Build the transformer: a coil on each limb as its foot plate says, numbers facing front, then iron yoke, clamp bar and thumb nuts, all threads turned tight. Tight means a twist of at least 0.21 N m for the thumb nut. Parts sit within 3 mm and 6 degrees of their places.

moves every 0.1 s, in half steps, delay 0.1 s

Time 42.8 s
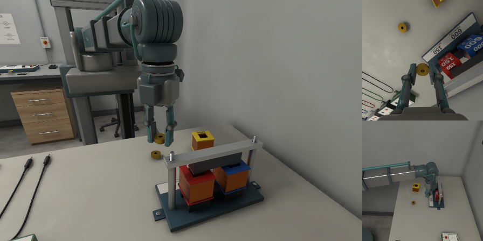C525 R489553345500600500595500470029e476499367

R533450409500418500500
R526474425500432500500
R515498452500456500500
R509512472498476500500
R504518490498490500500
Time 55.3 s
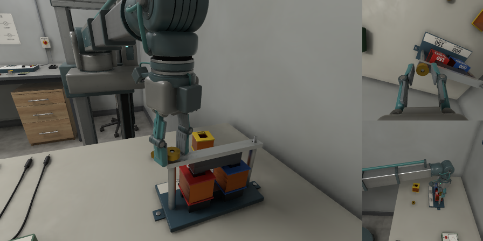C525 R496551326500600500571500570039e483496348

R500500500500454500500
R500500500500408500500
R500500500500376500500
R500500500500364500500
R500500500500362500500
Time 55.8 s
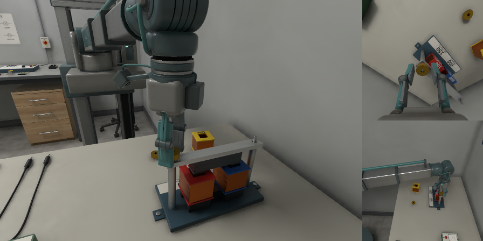C525 R496551326500600500535500594039e483496348

R500500500500360500500
R500500500500360500500
R500500500500360500500
R500500500500360500500
R500500500500360500500
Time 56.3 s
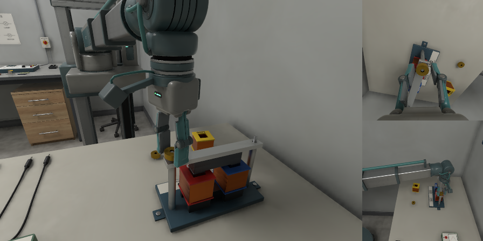C525 R496551326500600500436500577039e483496348

R500500500500360500500
R500500500500360500500
R500500500500360500500
R500500500500360500500
R500500500500362500500
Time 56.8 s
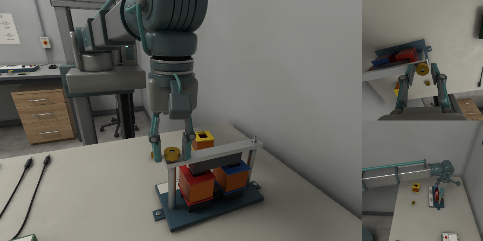C525 R496551326500600500402500482039e483496348

R500500500500362500500
R500500500500360500500
R500500500500360500500
R500500500500360500500
R500500500500360500500
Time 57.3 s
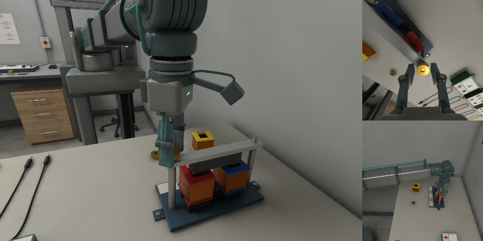C525 R496551326500600500477500403039e483496348

R500500500500360500500
R500500500498360500500
R500500500498360500500
R500500500500360500500
R500500500500360500500
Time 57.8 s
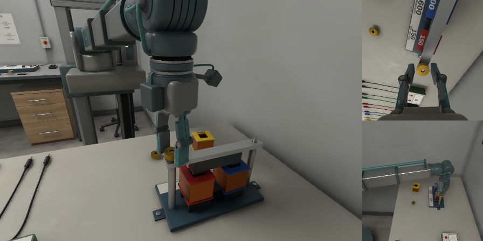C525 R496551326500600500574500433039e483496348

R500500500500368500461
R500500500500408500500
R500500500500452500500
hold
hold
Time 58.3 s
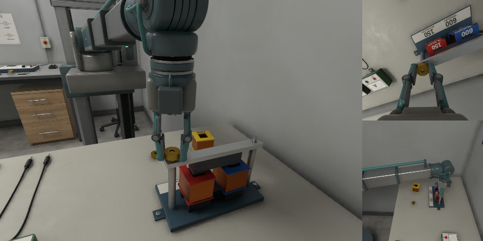C525 R496550326500600500600500498027e483496348

hold
R500500500500508500500
R500500500500548500500
R500500500500592500500
R500500500500624500500
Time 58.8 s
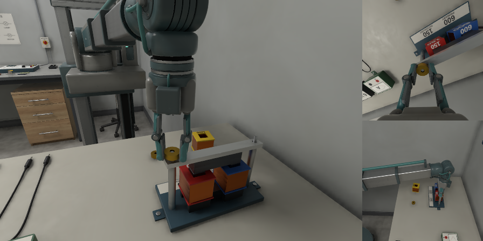C525 R496550326500600500599500484027e483496348

R500500500500636500500
R500500500500640500500
R500500500500640500500
R500500500500640500500
R500500500500640500500
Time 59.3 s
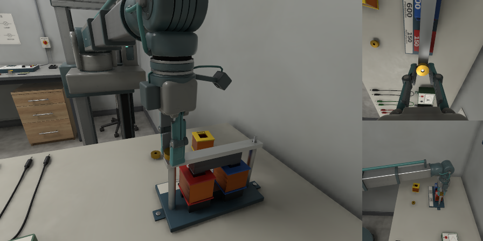C525 R496551326500600500547500412027e483496348

R500500500500640500500
R500500500500640500500
R500500500500640500500
R500500500500640500500
R500500500500640500500
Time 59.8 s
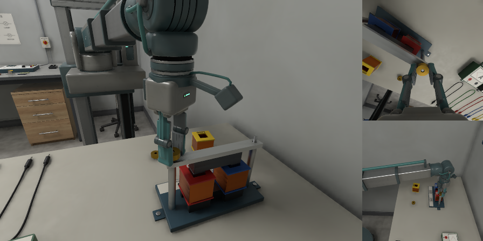C525 R496551326500600500446500416027e483496348

R500500502500640500500
R500500502500640500500
R500500502500640500500
R500500502500640500500
R500500502500640500500
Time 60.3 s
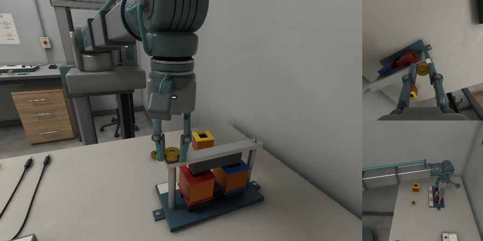C525 R496551326500600500400500505027e483496348

R500500502500640500500
R500500502500640500500
R500500502500640500500
R500500502500640500500
R500500500500640500500
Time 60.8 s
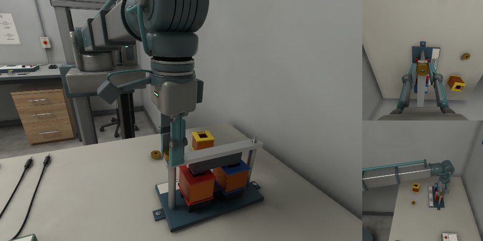C525 R496551326500600500465500594027e484496348

R500500500500640500500
R500500500500640500500
R500500500500632500500
R500500500500592500500
R500500500500548500500
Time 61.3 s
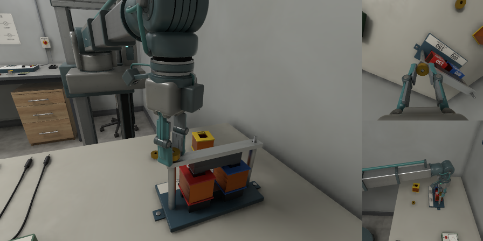C525 R496551326500600500562500578027e483496347

hold
hold
hold
R500500500500500500512
hold
hold
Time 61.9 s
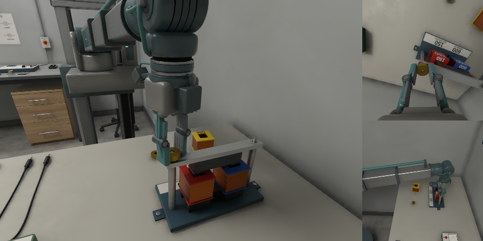C525 R496551326500600500572500570027e483496347

hold
hold
hold
R500500500500492500500
R500500500500454500500
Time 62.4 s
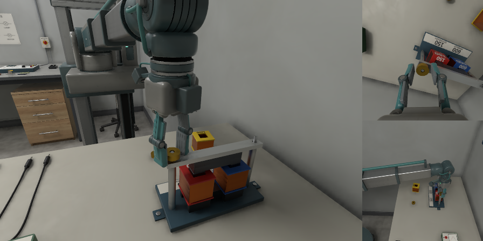C525 R496551326500600500571500570039e483496347

R500500500500408500500
R500500500500376500500
R500500500500364500500
R500500500500362500500
R500500500500360500500
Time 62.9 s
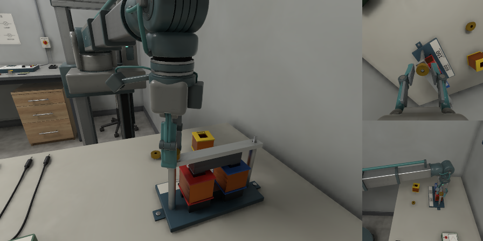C525 R496551326500600500515500599039e483496348

R500500500500360500500
R500500500500360500500
R500500500500360500500
R500500500500360500500
R500500500500360500500
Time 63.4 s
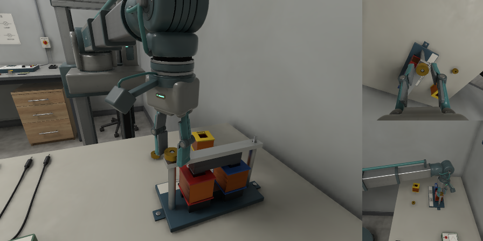C525 R496551326500600500421500562039e483496348

R500500500500360500500
R500500500500360500500
R500500500500360500500
R500500500500360500500
R500500500500360500500
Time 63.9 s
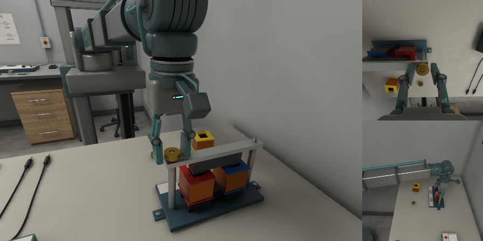C525 R496551326500600500412500452039e483497348

R500500500500360500500
R500500500500360500500
R500500500500360500500
R500500500500360500500
R500500500500362500500
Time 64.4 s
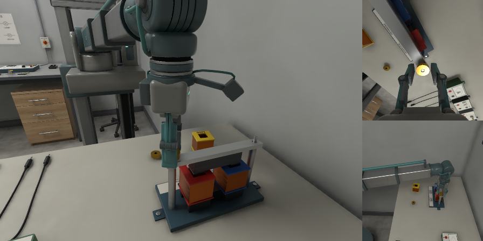C525 R496551326500600500488500401039e483497348

R500500500500362500500
R500500500500360500500
R500500500500360500500
R500500500498360500500
R500500500498368500461
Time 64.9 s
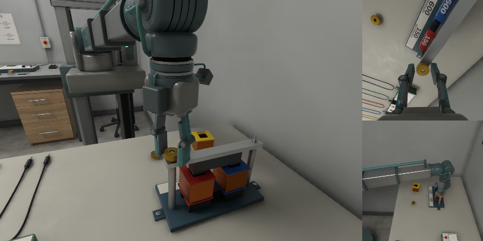C525 R496551326500600500580500441039e483496347

R500500500500406500500
hold
hold
hold
hold
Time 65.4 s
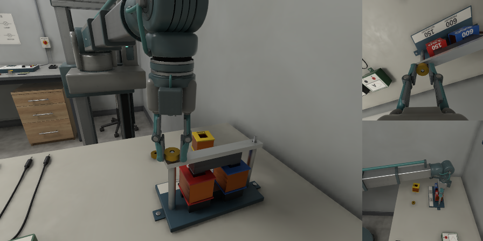C525 R496551326500600500600500499027e483496347

R500500500500508500500
R500500500500546500500
R500500500500592500500
R500500500500624500500
R500500500500636500500
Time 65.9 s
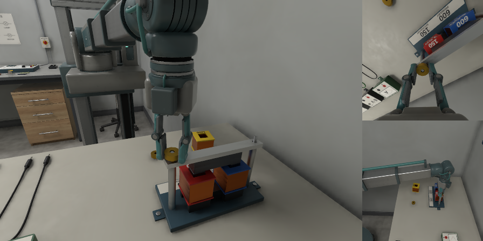C525 R496551326500600500594500466027e483496348

R500500500500638500500
R500500500500640500500
R500500500500640500500
R500500500500640500500
R500500500500640500500
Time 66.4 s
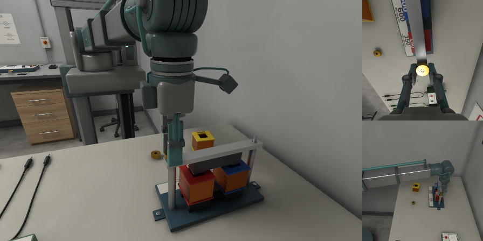C525 R496551326500600500517500402027e483497348

R500500500500640500500
R500500500500640500500
R500500500500640500500
R500500500500640500500
R500500500500640500500
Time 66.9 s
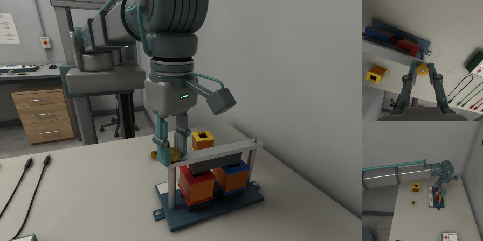C525 R496551326500600500423500436027e483497348

R500500502500640500500
R500500502500640500500
R500500502500640500500
R500500502500640500500
R500500500500640500500
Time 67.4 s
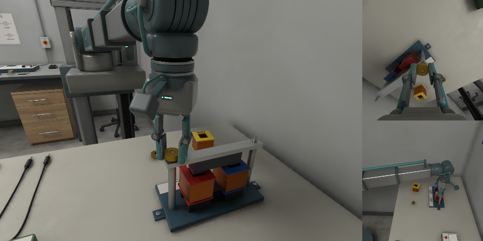C525 R496551326500600500407500536027e484497348

R500500500500640500500
R500500500500640498500
R500500500500640498500
R500500500500640500500
R500500500500640500500
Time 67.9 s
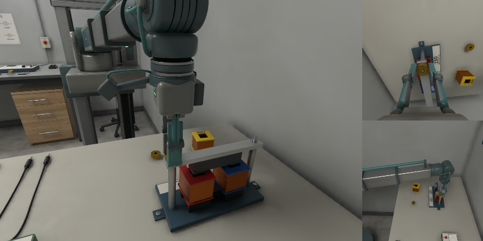C525 R496551326500600500486500599027e483497348

R500500500500640500500
R500500500500632500500
R500500500500594500500
hold
R500500500500516500500
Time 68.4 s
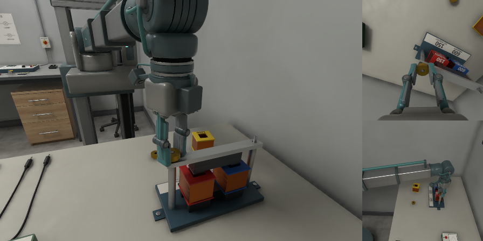C525 R496551326500600500569500572027e483497348

hold
hold
R500500500500500500512
hold
hold
hold
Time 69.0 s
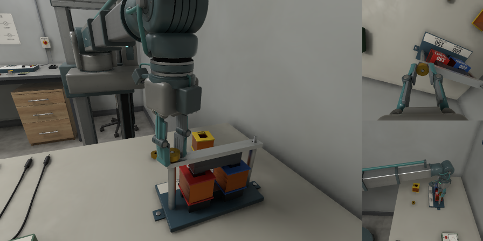C525 R496551326500600500572500570029e483497348

hold
hold
R500500500500492500500
R500500500500452500500
R500500500500408500500
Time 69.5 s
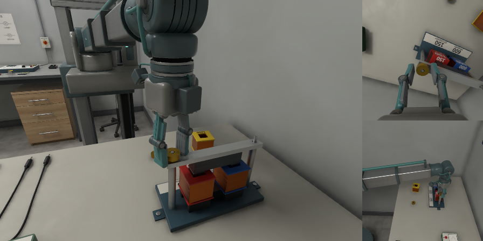C525 R496551326500600500571500571039e483497348

R500500500500374500500
R500500500500362500500
R500500500500358500500
R500500500500358500500
R500500500500358500500
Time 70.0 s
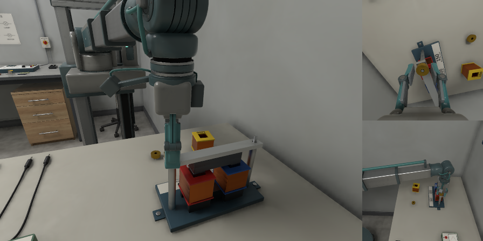C525 R496551326500600500482500598039e483497348

R500500500500360500500
R500500500500360500500
R500500500500358500500
R500500500500358500500
R500500500500358500500
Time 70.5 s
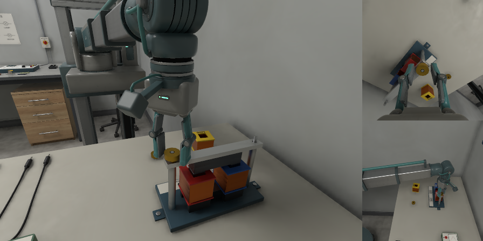C525 R496551326500600500409500542039e483497348

R500500500500358500500
R500500500500358500500
R500500500500358500500
R500500500500358500500
R500500500500358500500
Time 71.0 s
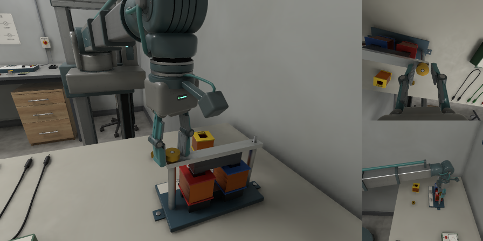C525 R496551326500600500420500440039e483497348

R500500500500358500500
R500500500500360500500
R500500500500360500500
R500500500500358500500
R500500500500366500461
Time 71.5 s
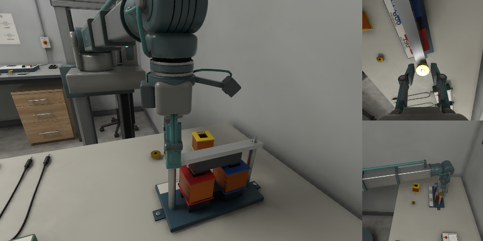C525 R496551326500600500524500403039e483497348

R500500500500406500500
R500500500500452500500
hold
hold
hold
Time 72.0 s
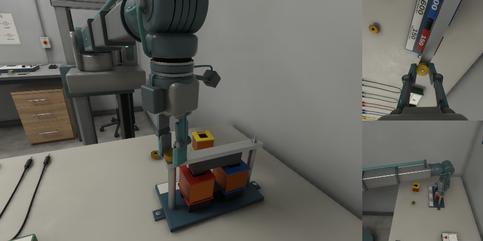C525 R496551326500600500570500428027e483497347

R500500500500508500500
R500500500500546500500
R500500500500592500500
R500500500500624500500
R500500500500636500500
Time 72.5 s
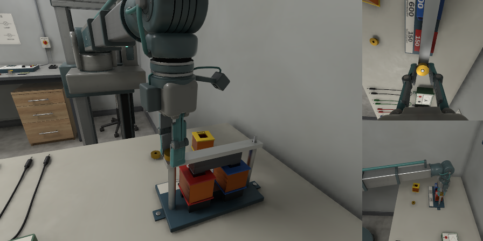C525 R496551326500600500551500414027e483497347

R500500500500640500500
R500500500500642500500
R500500500500642500500
R500500500500640500500
R500500500500640500500
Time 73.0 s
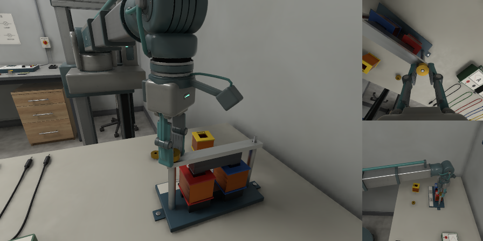C525 R496551326500600500451500413027e483497348

R500500500500640500500
R500500500500640500500
R500500500500640500500
R500500500500642500500
R500500500500642500500
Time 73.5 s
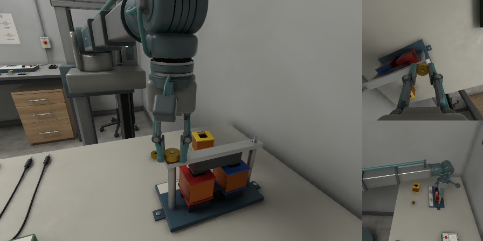C525 R496551326500600500400500500027e483497348

R500500500500642500500
R500500500500640500500
R500500500500640500500
R500500500500642500500
R500500500500644500500
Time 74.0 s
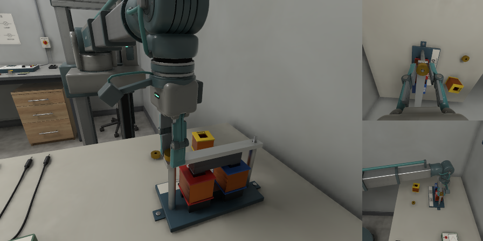C525 R496551326500600500460500592029e484497348

R500500500500636498500
R500500500500594498500
R500500500500548500500
hold
hold
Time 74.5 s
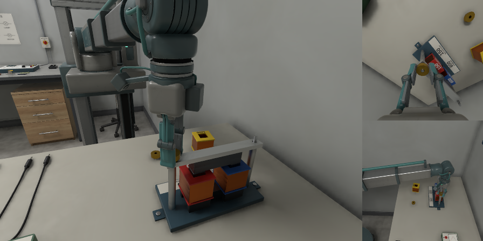C525 R496551326500600500532500595029e483497348

R500500500500502500500
hold
R500500500500502500517
hold
hold
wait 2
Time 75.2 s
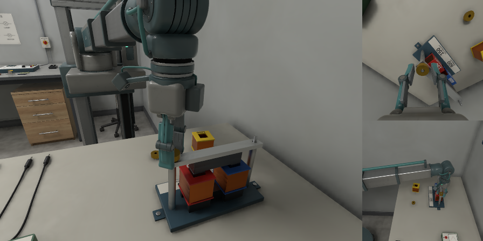C525 R496551326500600500533500595044e484497348

hold
R500496500
R500484500
R498464502500500500507
R498434508500494500500
R493418520500482500500
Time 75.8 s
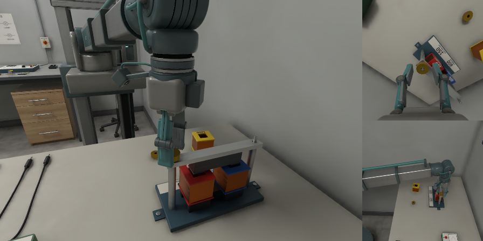C525 R496549326500600500533500594045e483495348

R484458552500452500500
R475518585500420500500
R469568607500400500500
R467584615500392500500
R465586615500392500500
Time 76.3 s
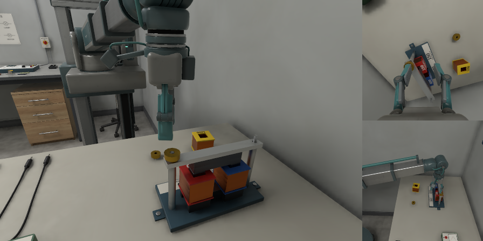C525 R492545339500600500493500600052e479491360

R467586615500392500500
R467586613500392500500
R467584611502394500500
R471572595502408500500
R478560575500428500500
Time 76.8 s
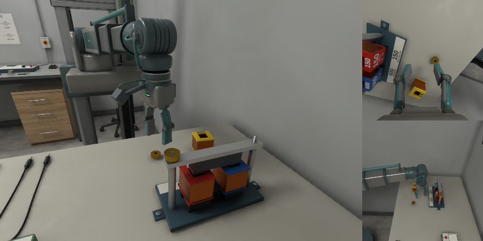C525 R485564364500600500422500563052e471508385

R487546546500454500500
R493536524
R498526508
R500518502
hold
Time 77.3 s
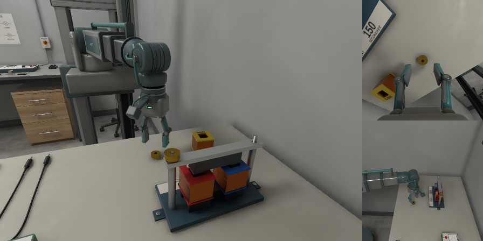C525 R482574374500600500406500533052e467517395

hold
hold
R500520498
R500538498
R500554498
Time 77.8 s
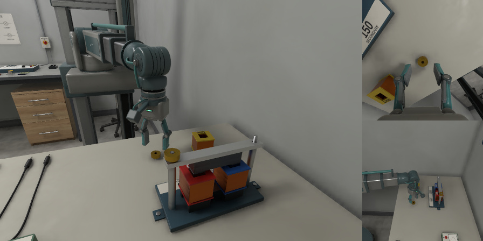C525 R482577374500600500406500533052e467518395

R498552500
R498536500
R500518500
hold
R500502500500500500460
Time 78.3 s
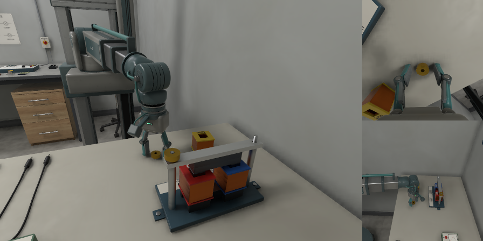C525 R482585374500600500406500533052e467526394

R500500500500500500460
R500500500500500500460
R500500500500500500460
R500500500500500500467
hold
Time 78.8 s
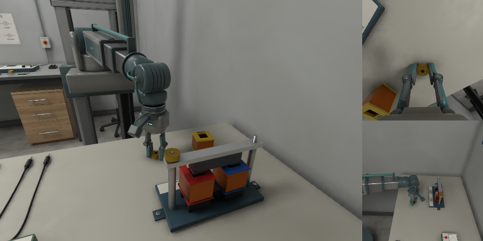C525 R482585374500600500406500533027e467526394

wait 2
R502482498500492500500
R508466496500482500500
R526450487500450500500
R543442477500418500500
R555442470500392500500
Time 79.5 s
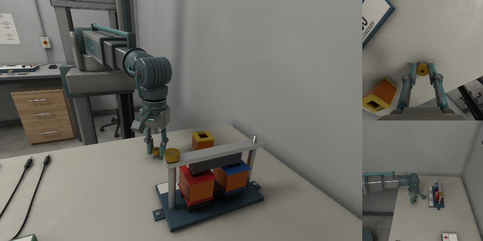C525 R483581373500600500402500522027e469522394

R561446468500382500500
R561450468500378500500
R563450468500376500500
R563450468500376500500
R563448466500374500500
